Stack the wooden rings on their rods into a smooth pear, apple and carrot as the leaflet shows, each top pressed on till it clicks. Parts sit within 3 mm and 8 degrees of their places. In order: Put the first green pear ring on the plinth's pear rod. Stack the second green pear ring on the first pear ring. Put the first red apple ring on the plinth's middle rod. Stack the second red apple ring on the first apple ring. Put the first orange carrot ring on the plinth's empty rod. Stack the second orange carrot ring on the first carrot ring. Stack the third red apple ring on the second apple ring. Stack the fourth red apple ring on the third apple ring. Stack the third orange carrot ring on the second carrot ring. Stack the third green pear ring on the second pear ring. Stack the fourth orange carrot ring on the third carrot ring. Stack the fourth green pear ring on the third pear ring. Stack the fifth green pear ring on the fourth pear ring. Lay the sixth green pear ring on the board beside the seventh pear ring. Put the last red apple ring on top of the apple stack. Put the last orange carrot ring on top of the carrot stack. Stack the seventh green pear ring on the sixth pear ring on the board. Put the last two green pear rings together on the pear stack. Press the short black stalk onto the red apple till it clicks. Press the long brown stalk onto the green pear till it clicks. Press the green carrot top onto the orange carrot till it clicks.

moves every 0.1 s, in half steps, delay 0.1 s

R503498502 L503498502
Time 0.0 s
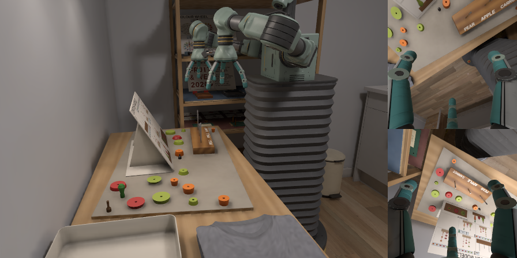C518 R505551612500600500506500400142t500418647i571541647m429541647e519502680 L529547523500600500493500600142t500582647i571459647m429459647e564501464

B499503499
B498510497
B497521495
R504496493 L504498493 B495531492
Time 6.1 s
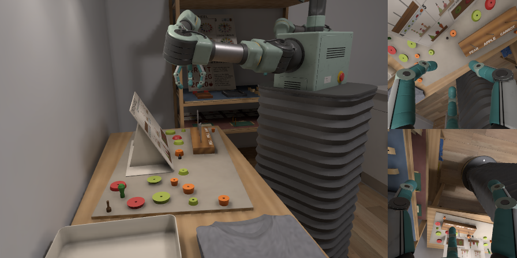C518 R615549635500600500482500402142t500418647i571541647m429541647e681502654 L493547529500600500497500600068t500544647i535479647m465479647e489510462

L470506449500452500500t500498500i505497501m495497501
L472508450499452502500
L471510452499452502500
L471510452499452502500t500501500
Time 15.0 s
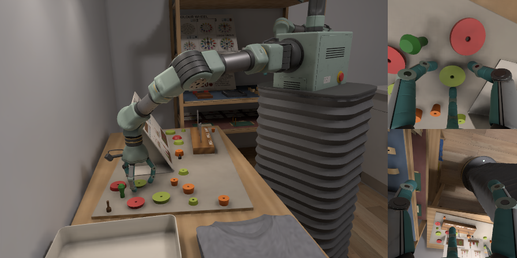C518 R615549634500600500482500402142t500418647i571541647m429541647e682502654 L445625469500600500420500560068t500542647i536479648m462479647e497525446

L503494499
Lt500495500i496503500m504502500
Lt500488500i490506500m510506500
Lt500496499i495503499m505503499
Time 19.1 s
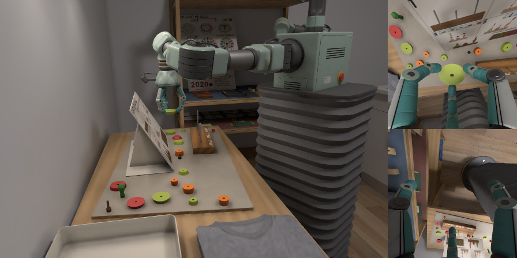C518 R615549635500600500482500402142t500418647i571541647m429541647e682502654 L475567509500600500457500590049t500532647i528484646m471483646e499519443

L590498613e444494597
L590496613501502498500e445492607
L590496613
L591498612
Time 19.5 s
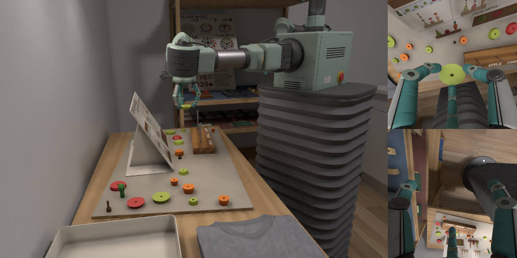C518 R615549635500600500482500402142t500418647i571541647m429541647e682501654 L490567528499600499460500592049t500532647i528484646m471483646e490518458

L591500612
L586510608
L573544589
L552578564e488540586
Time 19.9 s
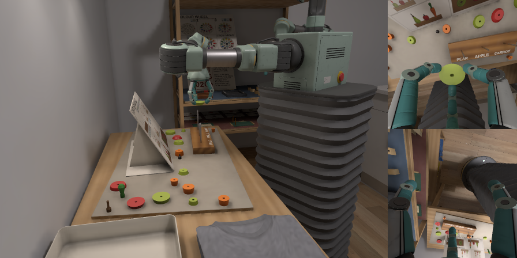C518 R615549635500600500482500402142t500418647i571541647m429541647e682502654 L504568546500600499461501592049t500532647i528484646m471483646e482518481

L531594533e495544544
L514586511
L504558500
hold
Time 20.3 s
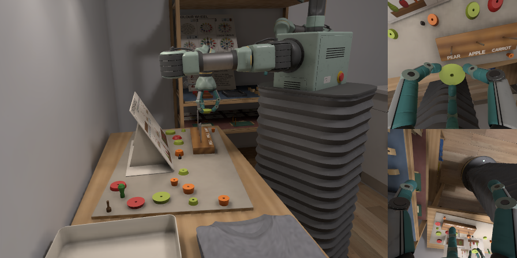C518 R615549635500600500482500402142t500418647i571541647m429541647e682502654 L511581555500600499461501592049t500532647i528484646m471483646e481524492

hold
hold
hold
hold
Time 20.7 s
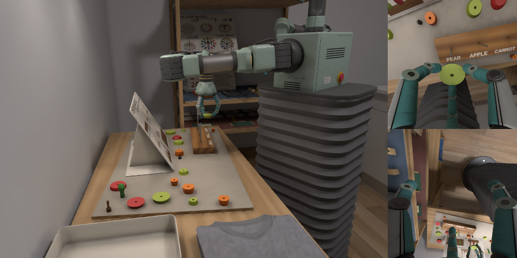C518 R615549635500600500482500402142t500418647i571541647m429541647e682502654 L511585555500600500461500592049t500532647i528484646m471483646e481526491

hold
hold
L502498497
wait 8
L488506497
L473514498
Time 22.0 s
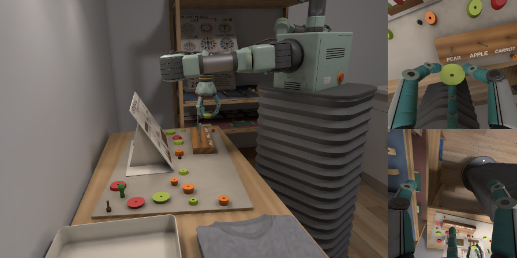C518 R615549635500600500482500402142t500418647i571541647m429541647e682502654 L511585555500600500461500592049t500532647i528484646m471483646e481526491

L463522499
L461524499
L472522500
L487518499
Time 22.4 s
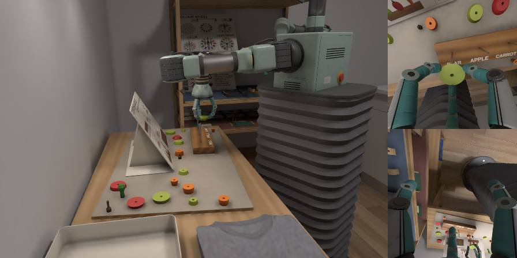C518 R615549635500600500482500402142t500418647i571541647m429541647e682502654 L506588555500600500461500592049t500532647i528484646m471483646e481527489

L497514498t500495499i495504499m504504499
L501512498
L503514499
L503520499
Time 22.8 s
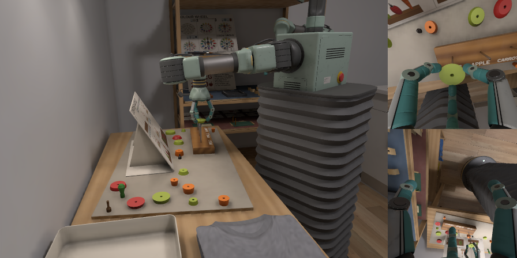C518 R615549635500600500482500402142t500418647i571541647m429541647e682502654 L504591555500600500461500592049t500532647i528484646m471484646e481529488

L501534498
L501548498
L501558498
L501562498
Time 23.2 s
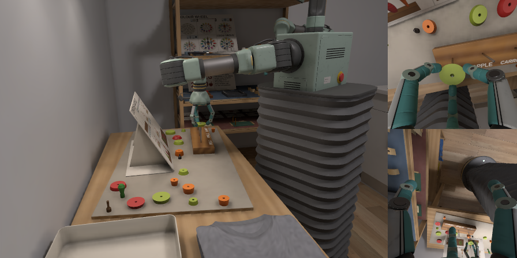C518 R615549635500600500482500402142t500418647i571541647m429541647e682502654 L504596555500600500461500592049t500532647i528484646m470484646e482531488

L501562498m506503499
L501562498502500501500
L501562498
L501560498
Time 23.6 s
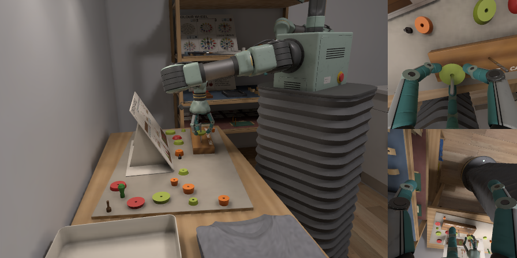C518 R615549635500600500482500402142t500418647i571541647m429541647e682502654 L504607555500600500461500592049t500532647i528484647m470483647e483537489

L501546498
L501528498t500497499i497503499m504502499
Lt500499500i499501500m501501500
Lt500501500i501500500m499500500
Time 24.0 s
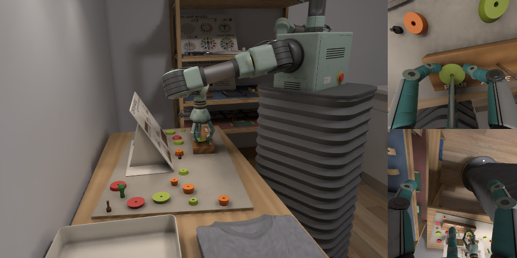C518 R615549635500600500482500402142t500418647i571541647m429541647e682502654 L504616555500600500461500592049t500532647i528484647m470483647e483541489

Lt500502500i502499500m498499500
Lt500503500i503498500m497498500
Lt500504500i504498500m496498500
Lt500505500i503498500m497498500
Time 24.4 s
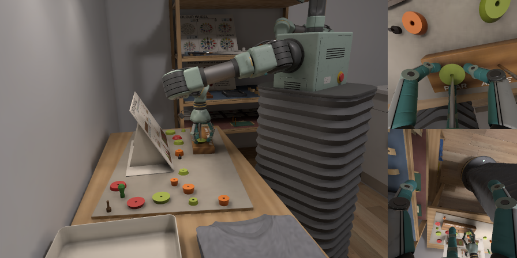C518 R615549635500600500482500402142t500418647i571541647m429541647e682502654 L504616555500600500461500592054t500534647i530483647m468482647e483541489

Lm499499500
Li501499500
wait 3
L501490498
L501478498
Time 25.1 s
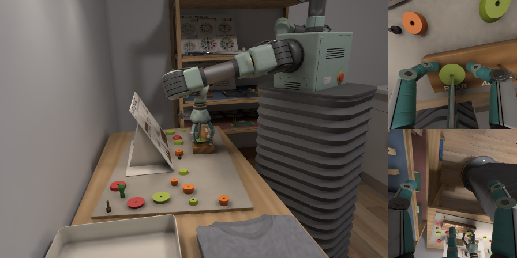C518 R615549635500600500482500402142t500418647i571541647m429541647e682502654 L504616555500600500461500592061t500539647i533481647m466481647e483541489

L503454499
L503432499
L503414499
L501408498
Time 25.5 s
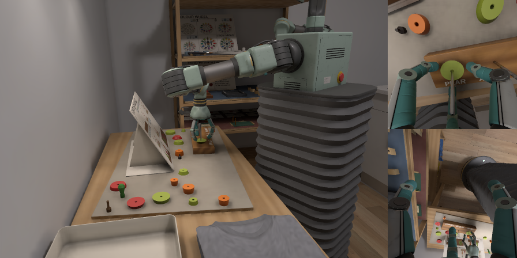C518 R615549635500600500482500402142t500418647i571541647m429541647e682502654 L504611555500600500461500592061t500539647i533481647m466481647e483538489

L502406497
L499412490t500503500i503498500m498498500
L488436455
L475464414
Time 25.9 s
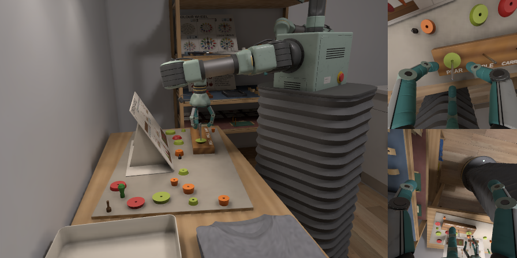C518 R615549635500600500482500402142t500418647i571541647m429541647e682502654 L504596555500600501461499592062t500539647i534481647m466480647e482531488

L464486382
L459494367m499500500
L458498365
L458498365
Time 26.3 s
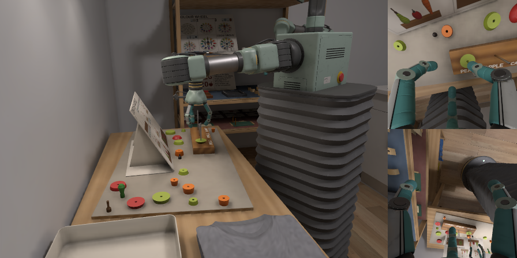C518 R615549635500600500482500402142t500418647i571541647m429541647e682502654 L498591539500600501461499592067t500542647i536479647m464479647e486527469

L458498365
L458498365
L458500365
L458502365
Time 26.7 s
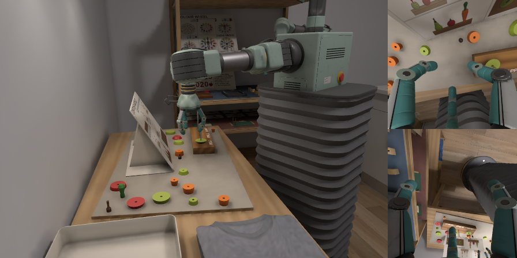C518 R615549635500600500482500402142t500418647i571541647m429541647e682502654 L491592516500600501461500592067t500542647i536479647m464479647e497522447

L460504366
L460506366e577476427
L459508367e574480435
L459512367e567484447
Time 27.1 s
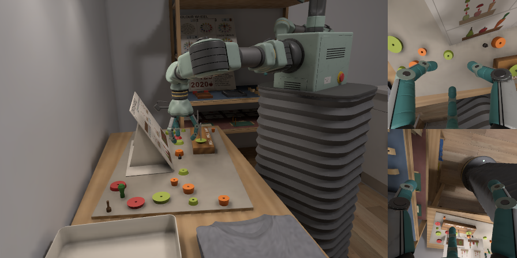C518 R615549635500600500482500402142t500418647i571541647m429541647e682502654 L484593494500600500461500592067t500542647i536479647m464479647e511516431

L459518367e558484458
L459524367e547488468
L461532368e539494474
L463540372e526498483
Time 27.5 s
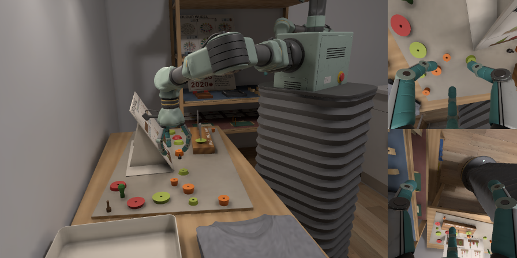C518 R615549635500600500482500402142t500418647i571541647m429541647e682502654 L476596473500600501461500592067t500542647i536479647m464479647e521513423

L466558383e512510491
L469572397e497518501
L478576424e487526506
L487570452e483528508
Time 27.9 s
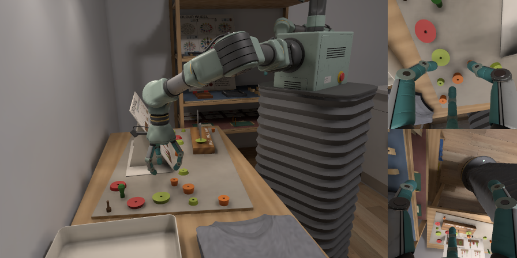C518 R615549634500600500482500402142t500418647i571541647m429541647e682502654 L470605453500600501461499592067t500542647i536479647m464479647e524514421

L495546478e486520508
L499524490e492508505
hold
hold
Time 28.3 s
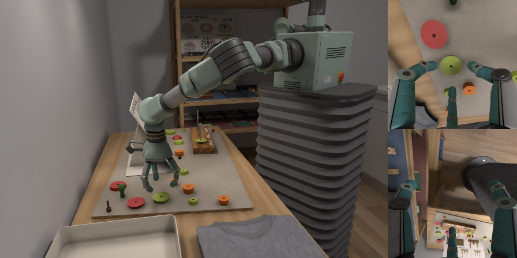C518 R615549635500600500482500402142t500418647i571541647m429541647e682502654 L468615447500600500461500592067t500542647i536479647m464479647e522518422

hold
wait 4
L503496502
hold
hold
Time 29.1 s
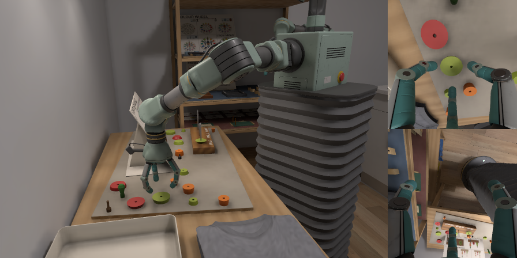C518 R615549635500600500482500402142t500418647i571541647m429541647e682502654 L468615447500600500461500592067t500542647i536479647m464479647e522518422

hold
L505522499
L507548497
L507558497
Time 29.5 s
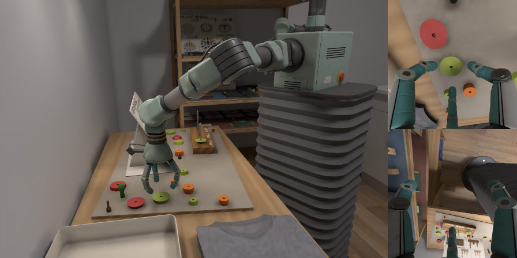C518 R615549635500600500482500402142t500418647i571541647m429541647e682502654 L468617447500600500461500592067t500542647i536479647m464479647e522518422

L504552498
L503534499
L503520499
hold
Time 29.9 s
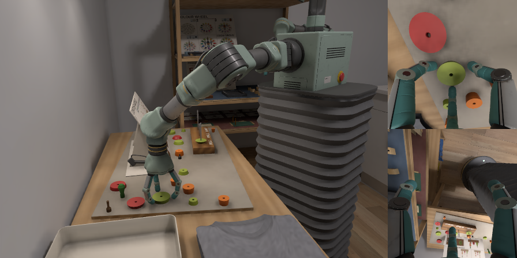C518 R615549635500600500482500402142t500418647i571541647m429541647e682502654 L469625446500600500461500592067t500542647i536479647m464479647e518520425

L503502499
hold
Lt500495500i496502500m504502500
Lt500494500m505503500
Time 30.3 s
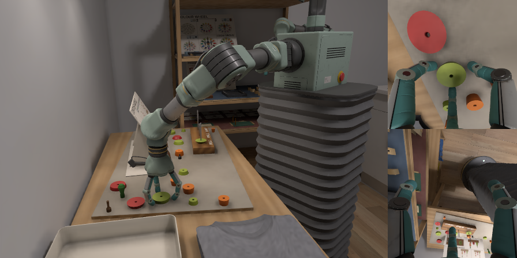C518 R615549635500600500482500402142t500418647i571541647m429541647e682502654 L469626446500600500461500592067t500542647i536479647m464479647e518521425

hold
Lt500494500i495503500m505503500
Lt500494500m505503500
Lt500494500i495503500m505503500
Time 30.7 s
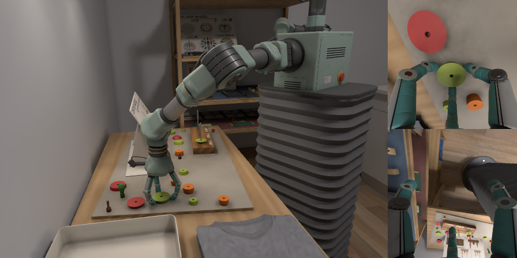C518 R615549635500600500482500402142t500418647i571541647m429541647e682502654 L469626446500600500461500592057t500535647i533481647m468481647e518521425

Lt500498499i498501499m502501499
Lt500496498i494504498m506504498
Lt500492497i489506497m511506497
Lt500490497i487507496m513507496
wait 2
L503494499
L503492499i489507497
L503486499
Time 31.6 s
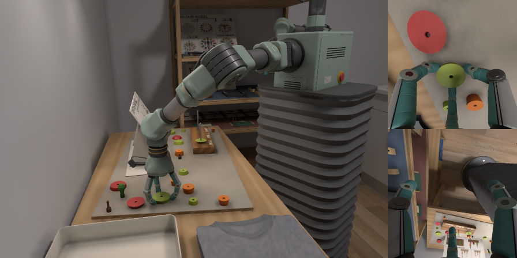C518 R615549635500600500482500402142t500418647i571541647m429541647e682502654 L469626446500600500461500592053t500532646i531482646m469482646e518521425

L503478499
L503468502
L504458500e517492487
L503444499e523488486
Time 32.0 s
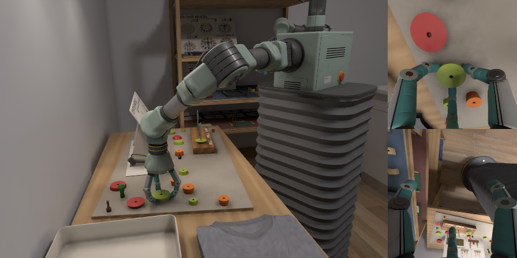C518 R615549635500600500482500402142t500418647i571541647m429541647e682502654 L469624446500600500461500592053t500532646i531482646m469482646e519520424

L502428501e525480485
L503404507e529470483
L504384516e528466484
L506372536
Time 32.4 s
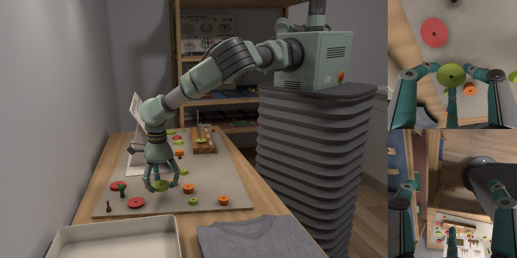C518 R615549634500600500482500402142t500418647i571541647m429541647e682502654 L469613447500600500461500592053t500532646i531482646m469482646e523517422

L507378558
L509396585
L512418608
L513444625e456506527
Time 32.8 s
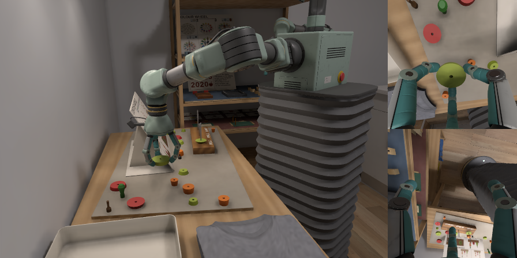C518 R615549634500600500482500402142t500418647i571541647m429541647e682502654 L470593455500600500461500592053t500532646i531482646m469482646e526510420

L515466633
L519480638
L526490638
L535494636
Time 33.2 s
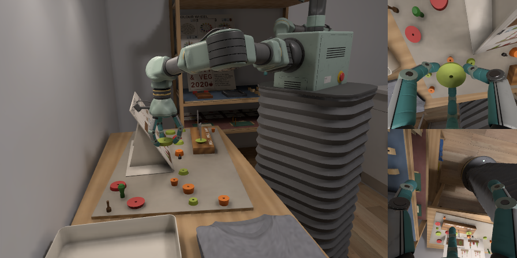C518 R615549635500600500482500402142t500418647i571541647m429541647e682501654 L471586476500600500461500592053t500532646i531482646m469482646e518512426

L542496635
L550496633
L557498630
R503498499 L563498627
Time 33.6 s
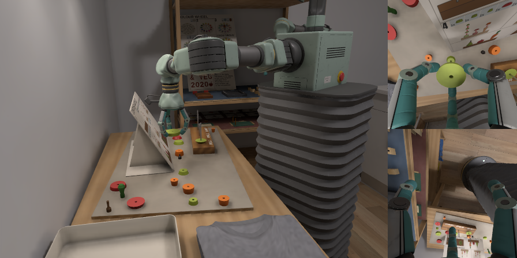C518 R615549635500600500482500402142t500418647i571541647m429541647e682501654 L477586499500600500461500592053t500532646i531482646m469482646e506516435

L568498623
L572496621
L576496618
L578496618e438534629
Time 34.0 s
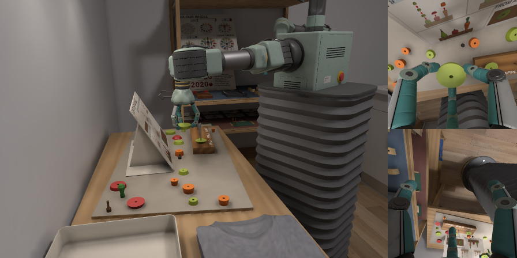C518 R615549635500600500482500402142t500418647i571541647m429541647e682501654 L488586520500600500461500592053t500532646i531482646m469482646e495522450

L581498617
L585498615
L585496610
L576496595
